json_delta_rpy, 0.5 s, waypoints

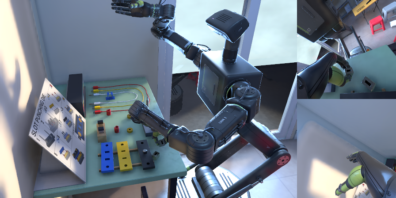R 469 -205 564, 85 51 17, 51 -86 2, 96, tips 15 -12 123, 21 106 124, 4 106 125, -13 107 122, -28 104 102. L 361 131 37, 0 -1 -100, 96 29 0, 17, tips 15 -31 124, 24 -63 126, 6 -63 125, -10 -42 56, -22 -42 51. Camera 608 1001 815, -18 -83 -52, -98 21 0

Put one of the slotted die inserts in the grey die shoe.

{"right": {"position": {"x": 0.0, "y": -0.8, "z": -0.1}, "rotation": {"roll": 0.0, "pitch": -0.1, "yaw": 0.0}}, "left": {"position": {"x": 0.7, "y": 1.2, "z": 0.1}, "rotation": {"roll": 30.2, "pitch": 8.5, "yaw": 2.4}, "grip": 0.02, "thumb": {"thumb_x": 1.3, "thumb_y": -13.7, "thumb_z": -3.7}, "index": {"index_x": -1.0, "index_y": 7.5, "index_z": -2.1}, "middle": {"middle_x": -0.7, "middle_y": 6.6, "middle_z": -2.9}, "ring": {"ring_x": -0.5, "ring_y": 0.5, "ring_z": 0.6}, "little": {"little_x": 0.6, "little_y": 0.4, "little_z": 0.2}}}
